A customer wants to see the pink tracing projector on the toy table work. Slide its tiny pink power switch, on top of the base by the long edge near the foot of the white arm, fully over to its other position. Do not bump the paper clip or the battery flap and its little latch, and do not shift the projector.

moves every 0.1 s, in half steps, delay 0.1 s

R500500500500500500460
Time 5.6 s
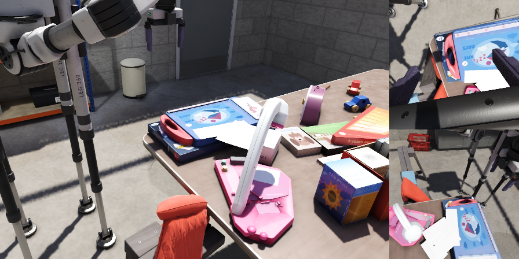C529 R476563512500600501582499557110e457522425

R502500492500494498460
R506502480498482496460
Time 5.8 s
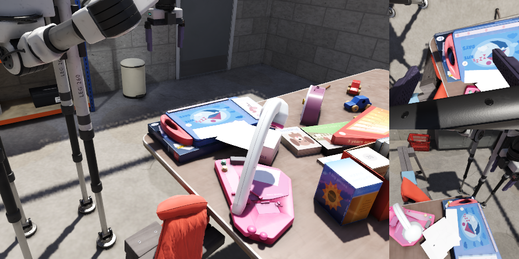C529 R476563512500600501582499557110e457522425

R510504466498468494500
R514506452496458492460
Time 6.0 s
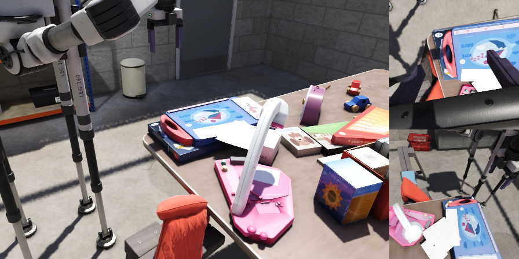C529 R477563509502600500577498564087e456523423

R518510440494448492460
R520512434492440490460
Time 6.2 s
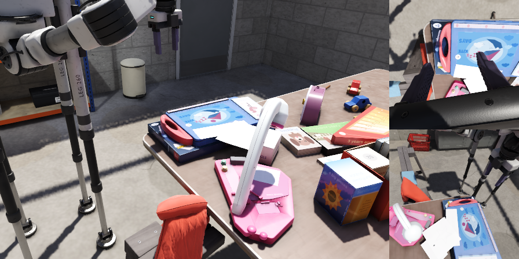C529 R479564503506600499564497576059e455526419

R520514430492436490460e472522444
R520516430490436490463e458500442
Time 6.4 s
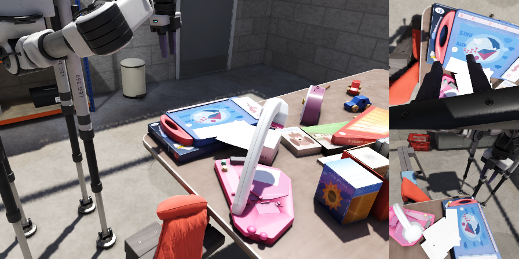C529 R481565496510599499545497589030e454529413

R522518432488436490500e458502446
R522520432486436490500e464520450
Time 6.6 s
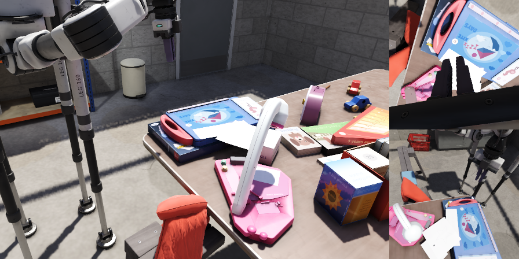C529 R484567488515599498522499598001e449530407

R522522432484436490500e456508450
R520522432482436490500e450498452
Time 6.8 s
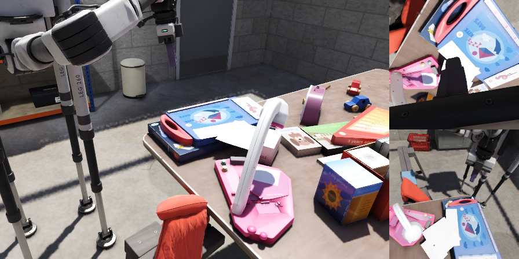C529 R486570481519598497498504600000e445532401

R520522432482436492500e454512454
R520524432480438492500e460530456
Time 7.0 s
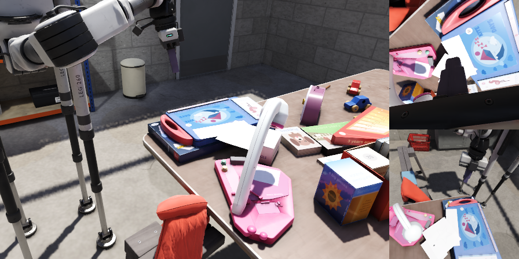C529 R488572474524597495475511596000e440532396

R522528434478438492500e460532458
R520528436478438492500e456526462
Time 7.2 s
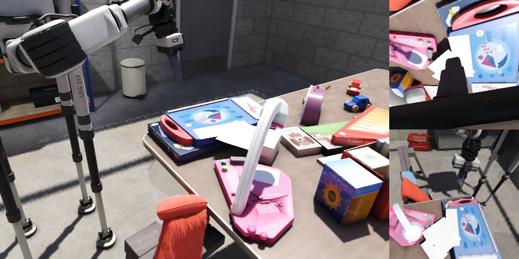C529 R491575466529596494454519587000e435535391

R522530436476438492500
R522530436474440492500
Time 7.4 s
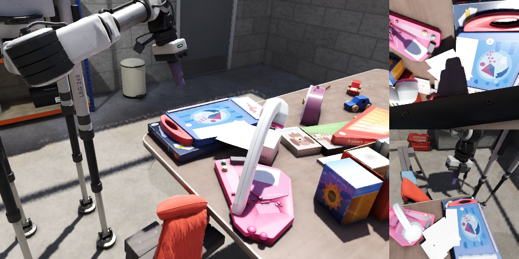C529 R493578459533594493436528572000e430538387

R522532436472440494500
R520534438472440494500
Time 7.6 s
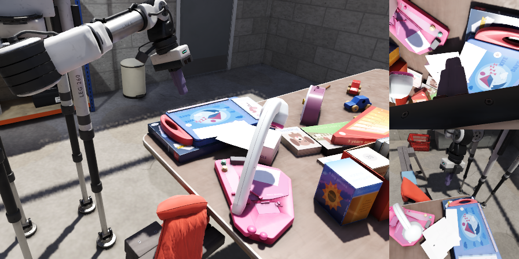C529 R496581452538592492423536552000e426541383

R522536438470440494500
R522536440468442494500
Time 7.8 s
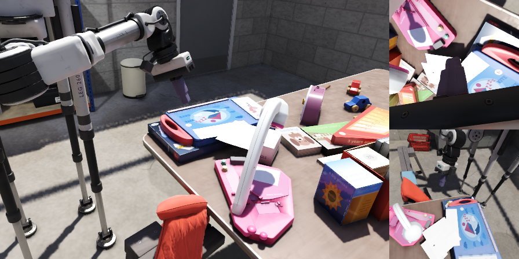C529 R498585446542590491415543530000e421545380

R522536442468444494500
R522538442466444494500
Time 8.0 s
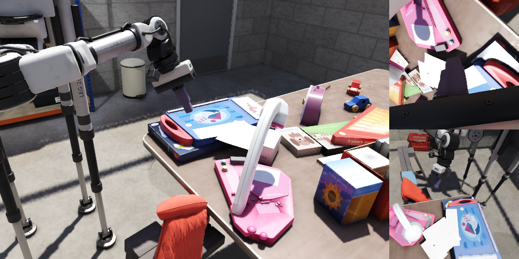C529 R501589439546588490412547505000e416547377

R524542442464444496500
R524542446464444496500
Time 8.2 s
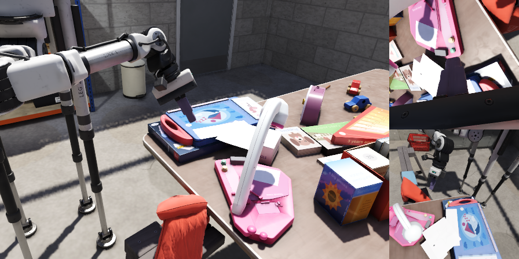C529 R503593433551585489415548481000e411549375

R524544448462446496500
R524546448460448496500
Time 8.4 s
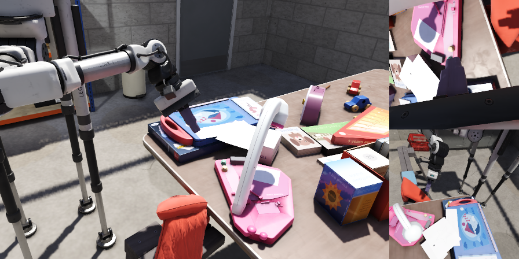C529 R506598427555583488422545457000e407551374

R526548452460448496500
R526550454458448496500e486496498
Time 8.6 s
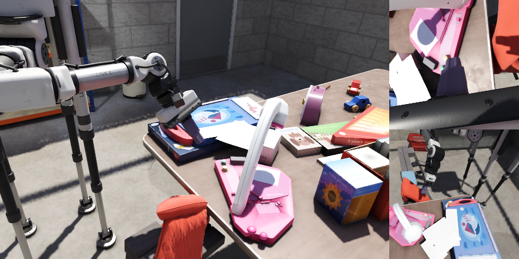C529 R509603421558580487433538436000e404551373

R526550460458452496500
R524548466460456498500
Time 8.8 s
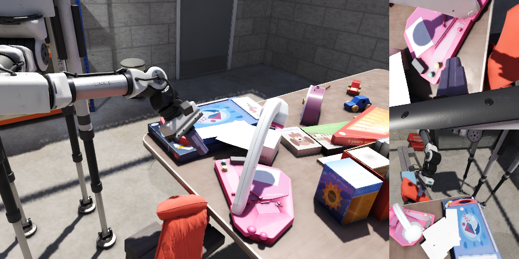C529 R512609417562577486448528419000e402551372

R522544474466462498500
R520540484470468498500
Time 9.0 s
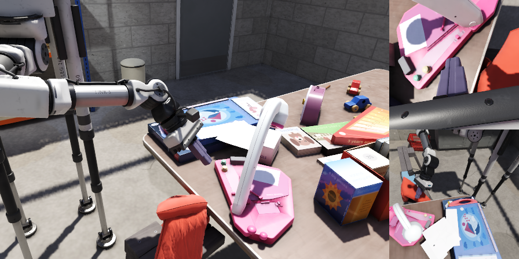C529 R515614413565574485462516409000e402551372

R516530490476476498500
R512522496484482500500
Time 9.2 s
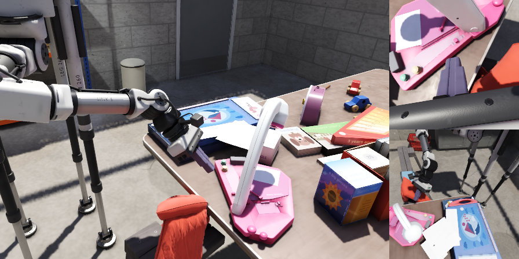C529 R517618412568572485472506404000e403551373

R506514498490490500500
hold
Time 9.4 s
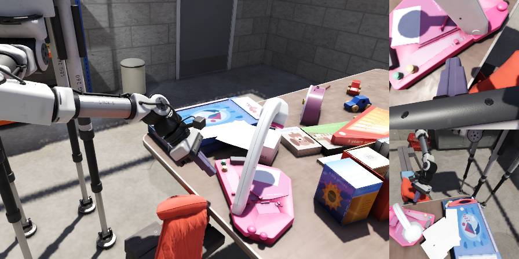C529 R518620412569571485478501403000e404551373

R500500500
hold
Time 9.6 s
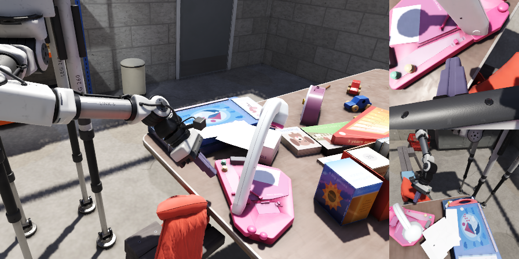C529 R518621412569571485478500402000e405552373

hold
R508504498
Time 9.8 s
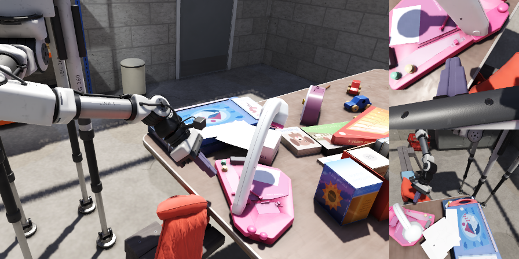C529 R518620412569571484478500402000e405552373

R522512496
R536520494
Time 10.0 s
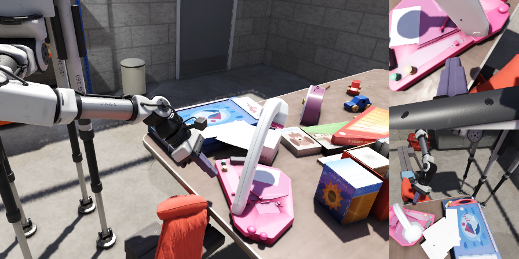C529 R519621411569571484478500402000e405552373

R546524492
R548524492
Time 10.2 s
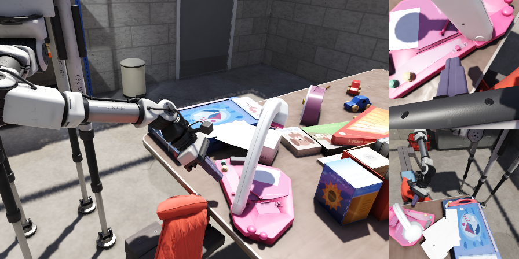C529 R524624410569571484478500402000e408553374

R544522492
R534518494
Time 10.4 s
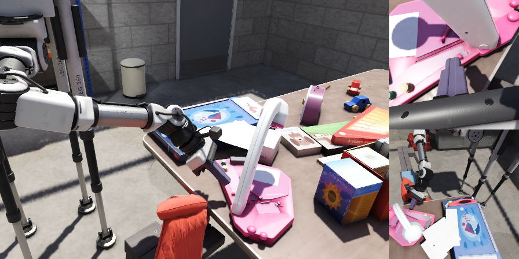C529 R529626410569571484478500402000e413555375

R522514496
R512510498
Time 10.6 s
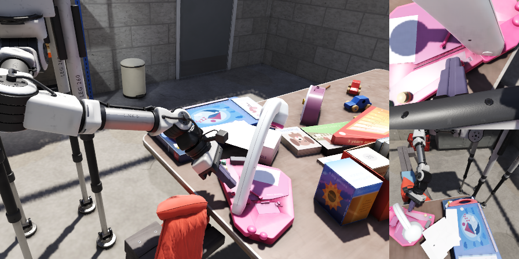C529 R532628409569571485478500402000e416557376

R506506500
R502506500
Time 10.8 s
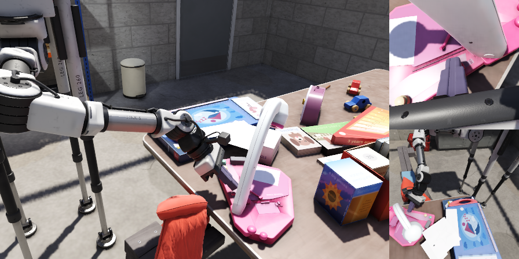C529 R533629409569571484478500402000e417558377

R500510500
R500510500
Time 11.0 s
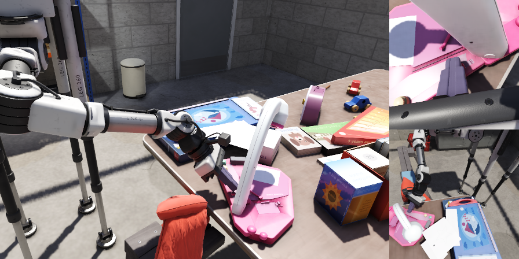C529 R533630409569571484478500402000e417558377

R500508500
R500510500
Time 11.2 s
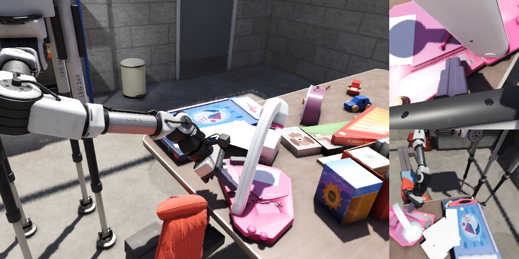C529 R533630409569571484478500402000e417559377

hold
hold
R500512498
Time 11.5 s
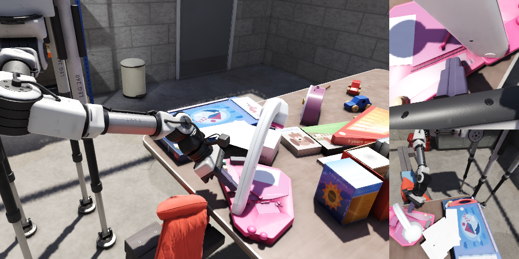C529 R533630409569570484478500402000e417560377

R502514494
R502514492
R502514490
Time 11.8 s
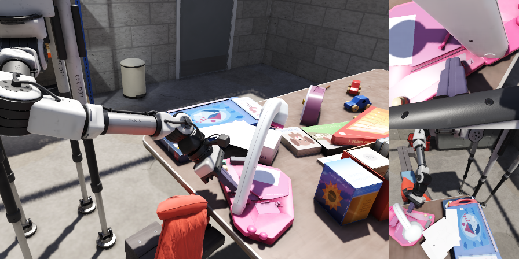C529 R534630409570570484478500402000e417560377

R502514492
R502514492
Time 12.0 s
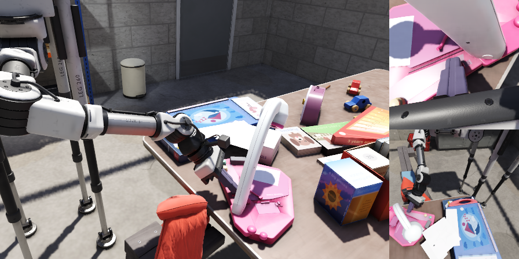C529 R534630408570570484478500402000e417560377

hold
hold
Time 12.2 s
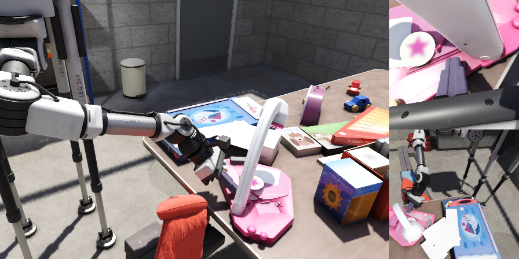C529 R534630407570570484478500402000e417559377

R500508498
R500502500
R500490500
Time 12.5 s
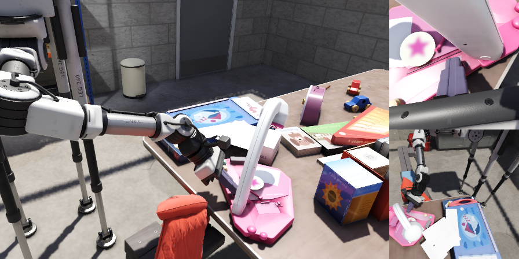C529 R534630407570570484478500402000e417559377

R496476500500500502540
R488456502500500500540
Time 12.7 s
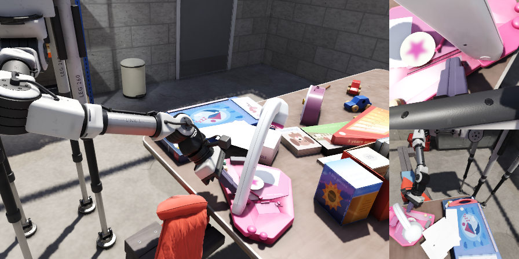C529 R534630407569571484478500402000e417558377

R478444506500500500540
R468436508500500500540
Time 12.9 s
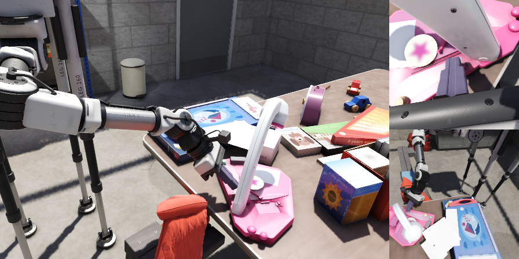C529 R533625407569571484478500402005e415555376

R460430510500500500540
R456432510500500500540
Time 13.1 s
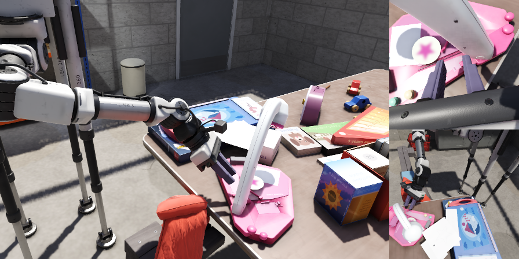C529 R529618408569571484478500402033e412550375

R458438510500500500540
R466450508500500500540e470454500
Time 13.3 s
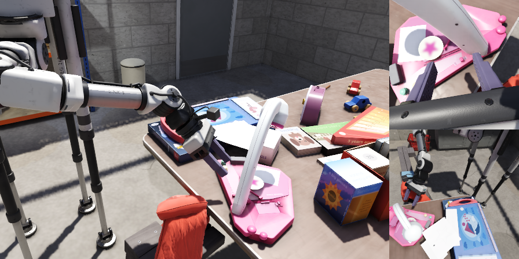C529 R524611409569570484478500402062e408545374

R474464506500500500533
R486482502
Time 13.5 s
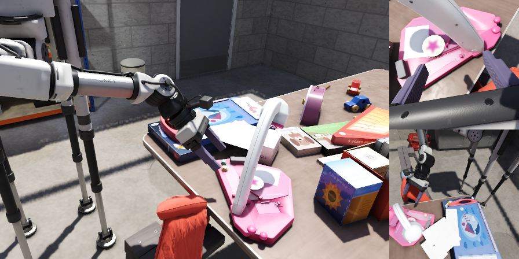C529 R521606410569570484478500402084e404540374

hold
hold
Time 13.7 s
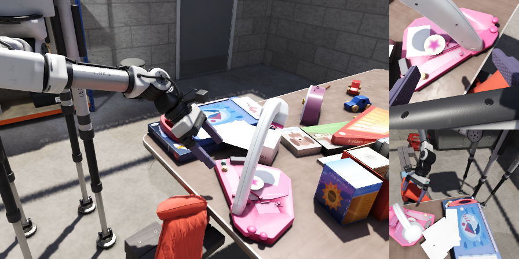C529 R518602410569570484478500402109e402538374

hold
hold
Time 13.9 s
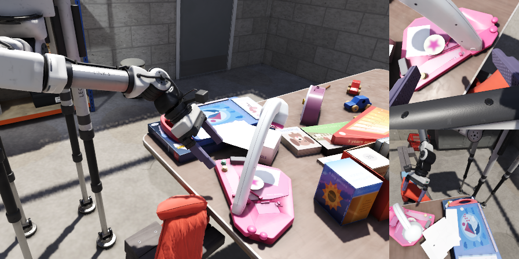C529 R518603410569570484478500402109e402537374

hold
hold
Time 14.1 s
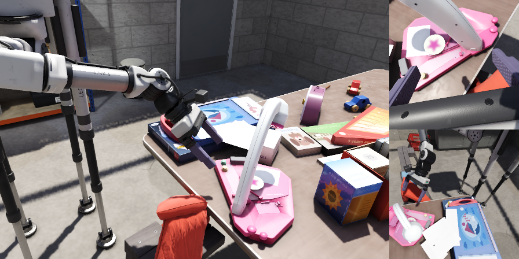C529 R519603410569570484478500402109e402538374

hold
hold
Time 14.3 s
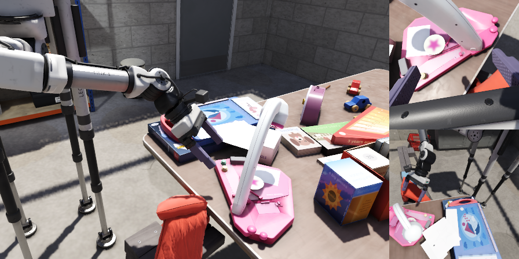C529 R519603410569570484478500402109e402538374

hold
hold
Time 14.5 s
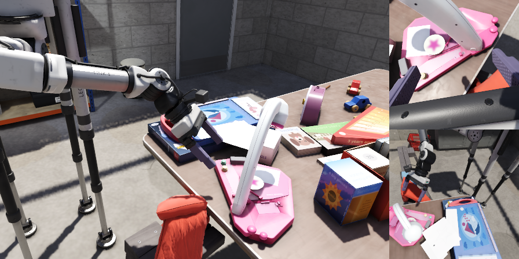C529 R519603410569570484478500402109e402538374

done
